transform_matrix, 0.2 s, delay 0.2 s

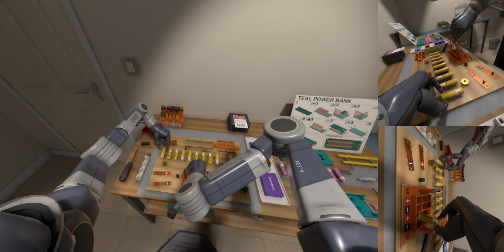R 367 -20 935, 33 -54 -77, 81 58 -6, 5, tips 15 33 124, 16 60 125, 6 45 63, -10 43 56, -22 42 50. L 523 208 878, -43 -8 -90, -1 100 -9, 10, tips 15 -29 124, 15 -64 125, 6 -44 74, -10 -40 66, -22 -39 60. Base. Camera 116 12 1457, 72 9 -69, 13 -99 0
right matrix: -0.483 0.810 0.332 0.367 0.606 0.583 -0.541 -0.020 -0.631 -0.060 -0.773 0.935; gripper: 0.005; thumb: 0.015 0.033 0.124; index: 0.016 0.060 0.125; middle: 0.006 0.045 0.063; ring: -0.010 0.043 0.056; little: -0.022 0.042 0.050
left matrix: -0.905 -0.011 -0.425 0.523 0.026 0.996 -0.083 0.208 0.425 -0.086 -0.901 0.878; gripper: 0.010; thumb: 0.015 -0.029 0.124; index: 0.015 -0.064 0.125; middle: 0.006 -0.044 0.074; ring: -0.010 -0.040 0.066; little: -0.022 -0.039 0.060
base: 0.000 0.000 0.000

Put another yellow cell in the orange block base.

right matrix: -0.408 0.815 0.412 0.363 0.536 0.579 -0.614 -0.018 -0.739 -0.029 -0.673 0.929; gripper: 0.000; thumb: 0.018 0.051 0.118; index: 0.018 0.044 0.119
left matrix: -0.905 -0.012 -0.424 0.524 0.024 0.996 -0.080 0.208 0.424 -0.083 -0.902 0.871; index: 0.015 -0.065 0.125; middle: 0.006 -0.043 0.075; little: -0.021 -0.039 0.060
